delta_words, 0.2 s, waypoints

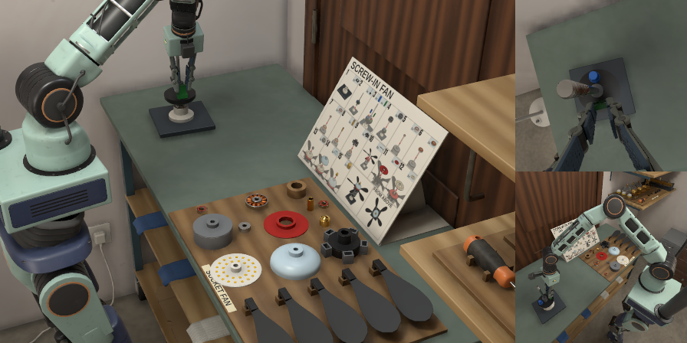R -215 981 1961, -9 96 25, 94 0 35, 21. Base. Camera 1122, 0 54 84, 100 1 0

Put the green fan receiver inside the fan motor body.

R right 1 away 1 tipaway 0 close 21 B500500500
